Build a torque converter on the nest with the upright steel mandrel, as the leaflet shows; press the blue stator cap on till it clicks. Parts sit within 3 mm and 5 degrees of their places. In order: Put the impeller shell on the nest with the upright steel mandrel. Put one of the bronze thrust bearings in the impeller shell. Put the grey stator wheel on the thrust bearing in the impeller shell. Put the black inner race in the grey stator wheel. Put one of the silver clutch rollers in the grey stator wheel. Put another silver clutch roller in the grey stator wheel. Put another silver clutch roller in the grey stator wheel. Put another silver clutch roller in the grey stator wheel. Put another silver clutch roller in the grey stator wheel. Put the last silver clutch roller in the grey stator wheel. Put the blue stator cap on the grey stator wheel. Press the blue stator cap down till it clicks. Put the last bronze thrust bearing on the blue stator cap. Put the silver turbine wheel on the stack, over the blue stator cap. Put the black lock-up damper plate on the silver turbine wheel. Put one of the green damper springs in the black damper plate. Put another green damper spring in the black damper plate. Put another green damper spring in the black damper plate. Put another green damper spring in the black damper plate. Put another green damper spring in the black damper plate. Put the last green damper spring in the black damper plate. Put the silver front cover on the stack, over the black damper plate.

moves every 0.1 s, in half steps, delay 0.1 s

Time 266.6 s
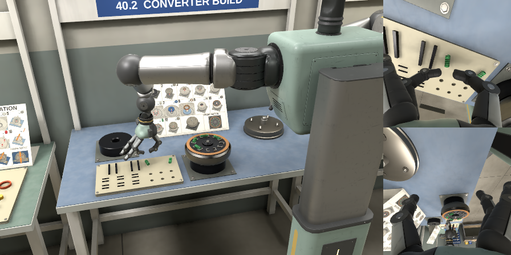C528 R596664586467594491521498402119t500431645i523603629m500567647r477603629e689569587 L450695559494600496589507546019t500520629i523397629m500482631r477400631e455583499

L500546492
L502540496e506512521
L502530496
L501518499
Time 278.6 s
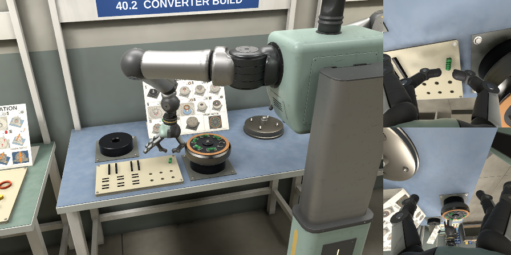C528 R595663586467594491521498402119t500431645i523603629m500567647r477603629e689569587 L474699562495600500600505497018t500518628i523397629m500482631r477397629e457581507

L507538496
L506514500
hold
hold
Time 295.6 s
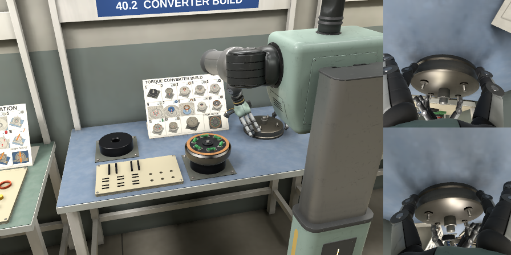C528 R614704643468594488526497404119t500431645i523603629m500568647r477603629e665593592 L572703631534594506474503597118t500569645i523399631m500433646r477397629e523598564

R474498489 L527498503
R467496487t500501500m500498500 L531496504t500499500m500502501
R464496487t500503500m500495501 L534494504t500497501m500506502
R467496487t500509502i500499501m500489504r500499501 L531494501t500494502m500510504
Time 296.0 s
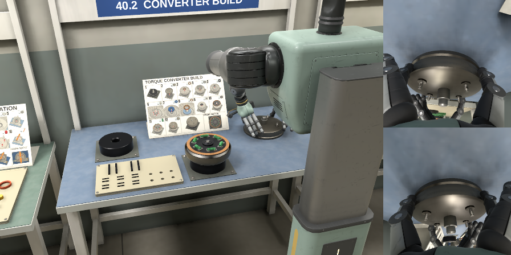C528 R611704643469594489525497403126t500425643i523603629m500576643r477603629e664594592 L575704632532594506474503596126t500574643i523399631m500423643r477397629e528599564

Rt500515504i500495504m500479506r500497503 Li500498498
Rt500521505i500494505m500469507r500494505 Lt500487504i500500499m500521507r500503502
Rt500526506i500494505m500461507r500492506 Lt500480505i500503502m500532508r500506505
Rt500531506i500494505m500453507r500494505 Lt500470506i500504504m500547507r500506505
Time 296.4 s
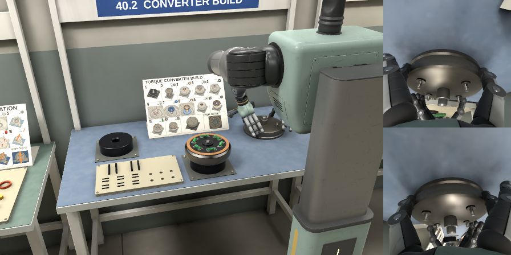C528 R611704643469594489525497403126t500426643i523597633m500576644r477597634e664594592 L575704633532594506474503596126t500575643i523402633m500422643r477400631e528599564

Rt500543505i500494505m500436502r500494505 Lt500457505i500504503m500566503r500506505
R472494487t500544504i500493505m500434501r500493505 L527492497t500456504i500504503m500568501r500506505
R472488487t500544504i500493504m500434500r500495504 L528486498i500505504m500568501r500507505
R469478487t500544504i500494504r500497502 L528476498i500506504r500507504
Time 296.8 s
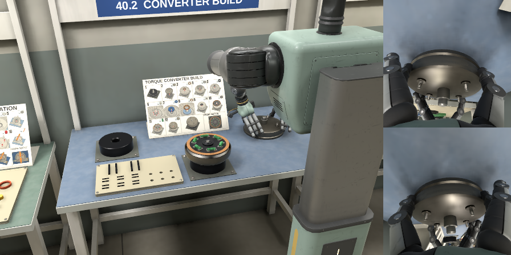C528 R611704642469595489525497403126t500427643i523591639m500574644r477591639e664594592 L574704632532595506474503596126t500573644i523407637m500424644r477406636e528599564

R467464484i500494504r500497502 L526462495i500503502r500507504
R458446478i500493504m500436499 L523446492t500458503i500501501m500566499r500507504
R446438468i500497502 L515438481r500507504
R435434456 L507434472r500507504
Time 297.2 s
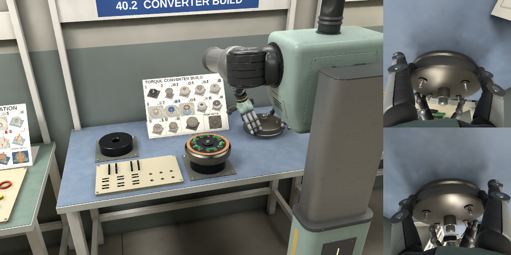C528 R611699642470595490524497403124t500428644i523583643m500570646r477588641e667590592 L573699631531595506473503596124t500570644i523412641m500428646r477414641e523596564

R430436450501496507500i500499500r500499501 L500434467503504492500
R426438449i500500499 L501436469503506492500m500561497r500506503
R426438449498496507500e490470504 L500436467e458460487
R427436450498496507500i500498501r500501499 L501434469
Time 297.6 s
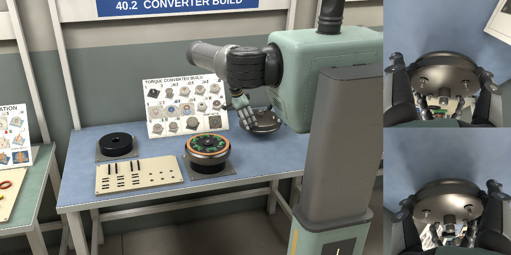C528 R603688633470595490522497403124t500428644i523583643m500570646r477587641e672582592 L564687622531595506474503596118t500568645i523411640m500432647r477418643e505586560

R426436449i500495502 L501434469502506493500
R426436449500496508500 L501434469
R424436447 L500436467
R423440446 L499440463503506492500
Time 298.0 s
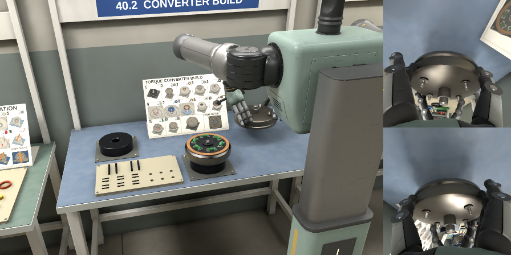C528 R597679626470595490521497402124t500428644i523578645m500570646r477587642e673578592 L557678616531595505474503597118t500568645i523411640m500432647r477418643e496580556

R422446444501496507500 L496446463
R511508506500500500500 L511508506500500500500
R529522525 L529522525
Rt500536500m500447494
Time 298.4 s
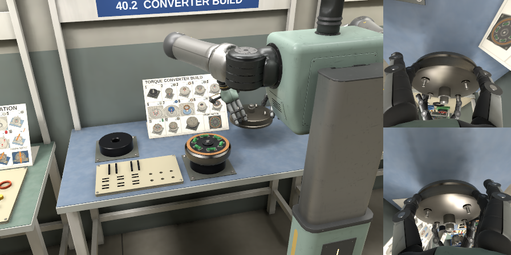C528 R595677623471595491520497402075t500447648i523578645m500540650r477585642e673576592 L552676612531595506474503597080t500555648i523411640m500456650r477420644e489577551

Rt500520496m500479491 Lt500479496m500523491
Rt500510497m500493496 Lt500489497m500507496
Rt500483498i500520489m500535504r500516488 Lt500516497i500490492m500465503r500481489
Rt500479498i500520488m500541505r500515489 Lt500521498m500459505
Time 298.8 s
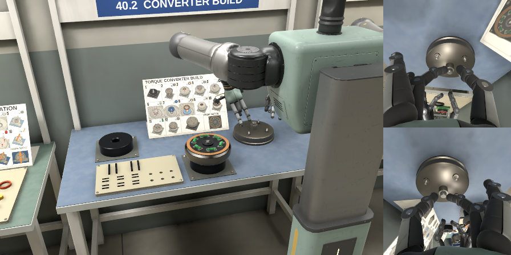C528 R595677624470595490521497402017t500472646i523578645m500507642r477585643e673577592 L556676614531595505475503597017t500528647i523411640m500493642r477422645e492579554

Rt500478499i500517488m500538503r500514490 Lt500523499m500462503r500484490
Rt500483499i500510492m500523500 Lt500517499i500493494m500477500r500491493
Rt500486499i500507494m500515499r500504497 Lt500514499m500484500r500494495
Rt500487499m500513499r500504496 Lt500513500m500487500r500495496
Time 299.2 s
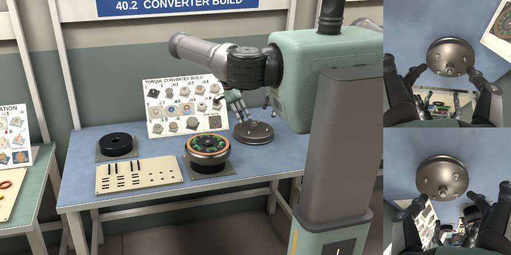C528 R595677624470595490521497402084t500449646i523600631m500551647r477599632e673577592 L555676614531595505475503597085t500552645i523400631m500449647r477401633e492579553

Rt500489499m500510499 Lt500510500m500491500r500497497
Rm500506500r500503497
Rt500496500r500502498 Lr500498498
Lr500496497
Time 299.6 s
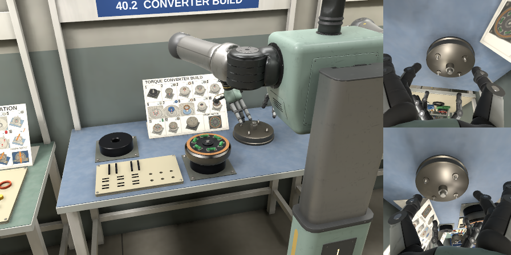C528 R595677623470595490522497402106t500438645i523602629m500562646r477599632e673577592 L555676613531595505475503597106t500562646i523398630m500439647r477400632e492579553

hold
R504504502 L500504500t500502499m500498499r500498498
R518524514501496501500t500496500m500503500r500503498 L494526505501498499500t500505499m500495499
R531542525501492504500t500495500m500505500 L490546509502498496500t500506500m500495500
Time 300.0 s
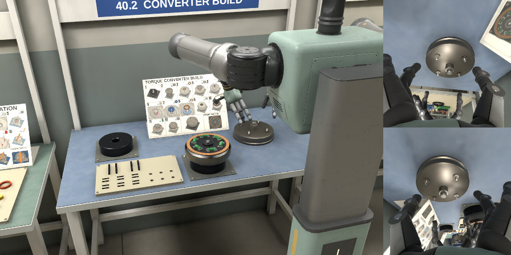C528 R596679625470595490523497403110t500435645i523602629m500563647r477598633e673578592 L555679614531595506474503597110t500564645i523398630m500437647r477397629e493580554

R534546528500492506500r500504496 L490550512502500496500
R529536522500494503500 L493540510502500496500t500502500
R516518512 L496520501
L497504497
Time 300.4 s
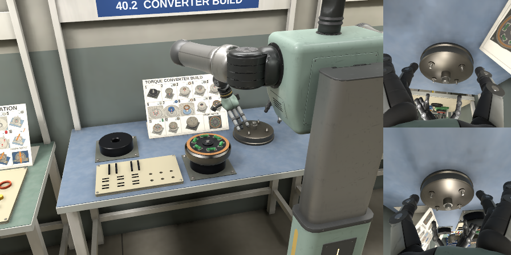C528 R602687630468594488527497404118t500431645i523602629m500567646r477602630e673582592 L553687617534594506474503597118t500568645i523398630m500433647r477397629e494585554

hold
hold
hold
hold
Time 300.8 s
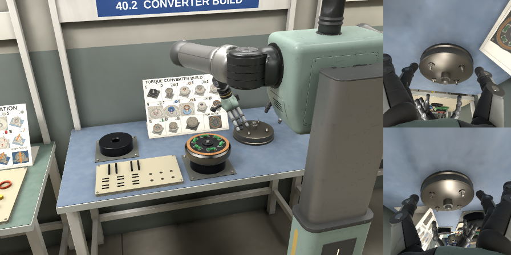C528 R602687630468594489527498404118t500431645i523602629m500567646r477602629e674582592 L553687616534594507474503597117t500568645i523398630m500433647r477397629e493586554

L501498499
hold
R500498497
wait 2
L500498500
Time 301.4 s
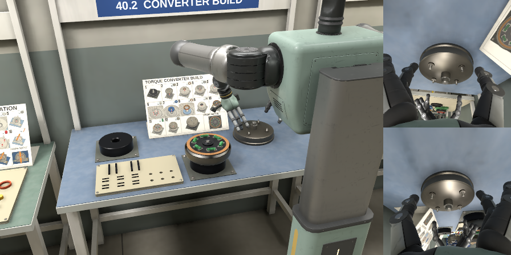C528 R602687630468594489527498404118t500431645i523602629m500567646r477602629e673582592 L553687617534594507474503597117t500568645i523398630m500433647r477397629e493586554

hold
L500498497
hold
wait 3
R499526496500502500500 L501524499
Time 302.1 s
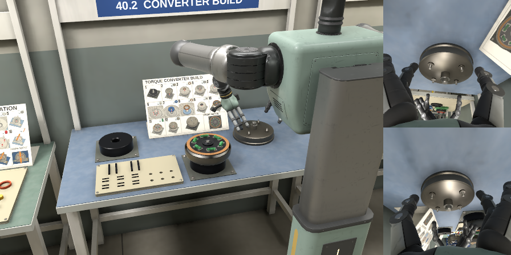C528 R602687630468594489527498404118t500431645i523602629m500567646r477602629e673582592 L553687617534594507474503597117t500568645i523398630m500433647r477397629e494586554

R497554494500504500500 L501552499499502501500
R495568494 L503566497499504501500
R493568495501502501500 L506566500501504501500
R486550494501502501500 L514546501
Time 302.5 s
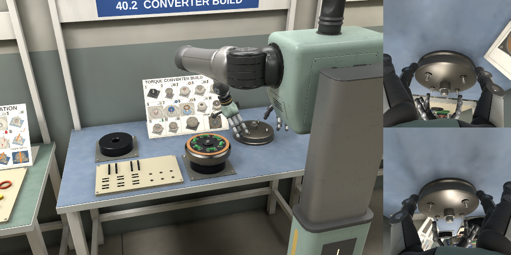C528 R601701630468594489525497403118t500431645i523602629m500567646r477602629e670591592 L554701617534594505476503597117t500568645i523398629m500433647r477397629e499594556

R478522491 L524520502
R474504489 L528504504
R474500489 L527498503
R469498490 L531496504
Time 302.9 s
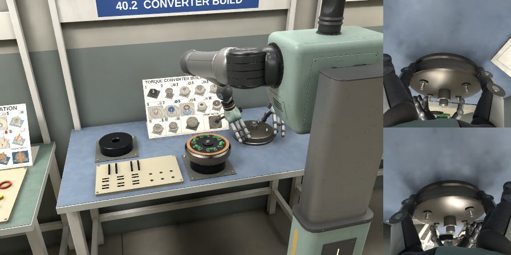C528 R597704629468594490524498403124t500429644i523602629m500571645r477602629e666594592 L558704618532594506475503597123t500571644i523398629m500430646r477397629e503596557

R465496489t500503501m500495502 L537496504m500504501
R468494489t500505502m500492503 L534494504t500495502m500508502
R472494487t500508502m500487504 Lt500492503m500512504
Rt500511503i500499501m500485505r500500501 Lt500489503m500515505r500501501
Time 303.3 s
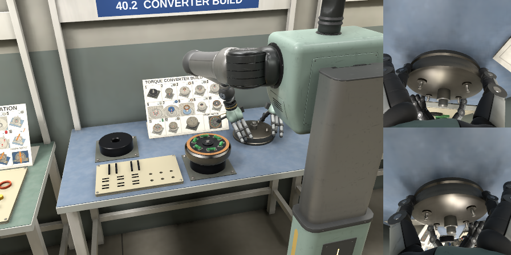C528 R596705629469595490524498403126t500425643i523602629m500577643r477602629e665594592 L559704619532595506475503597126t500576642i523398629m500423643r477397629e505596558

Rt500517505i500498502m500475507r500497503 Lt500483505i500504504m500523507r500505504
Rt500525506i500495504m500463508r500494505 Lt500476506i500506505m500534508r500506505
Rt500528506i500494505m500459507r500494505 Lt500473506i500506505m500540508r500506505
Rt500527506i500494505m500460507r500494505 Li500506505m500539507r500506505
R475488490i500494505m500462507r500494505 L527488500t500474505i500506505m500538507r500506505
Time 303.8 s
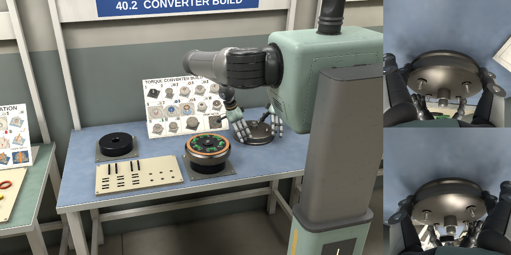C528 R596705628469595490523498403126t500425643i523598632m500576644r477598633e665594592 L559704619532595506476502597126t500575643i523403634m500424644r477403633e505596558

R475482490t500526505i500493505r500493505 L527482500i500507505r500507505
R475476490i500493504r500493505 L525476501m500537507r500507504
R475470490t500525505i500493504m500463507r500494504 L525468501
R475466490i500493504r500494504 L525466501t500475505i500504502r500506504
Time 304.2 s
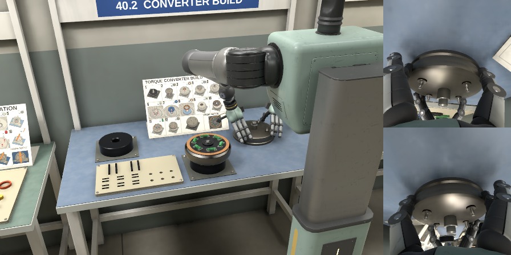C528 R596704628469595490524497403126t500426643i523590638m500576644r477591638e665594592 L559703619531595505475503597126t500574643i523410639m500424644r477409639e504596558

R475468490i500493504r500495503e487486504 L525468501i500504502r500507504
R475474490e484488504 L525474501i500505503e511488506
Ri500494503 Li500505503
Lt500475506r500507504
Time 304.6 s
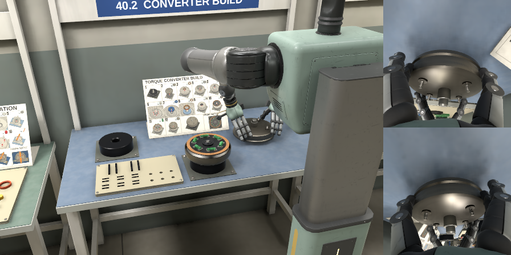C528 R596701628469595490524498403126t500425643i523583643m500574645r477589640e666591592 L559700618531595505475503597126t500575643i523415642m500426645r477411640e503593558

Ri500496502r500495503
hold
hold
hold
hold
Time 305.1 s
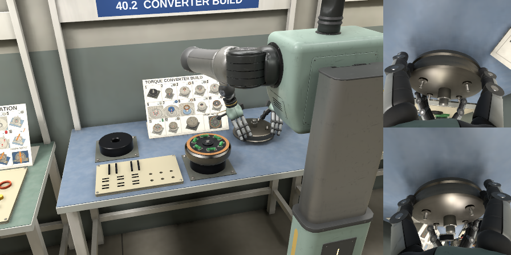C528 R596701628469595490524498403126t500425643i523578645m500574645r477589640e666591592 L559700618531595505475503597126t500575643i523418644m500426645r477412640e503593558

R473476492 L524476502m500534506r500507504
R472466490 L524466502
R471456489 L523456501
R472450487t500524505m500466506 L523450498
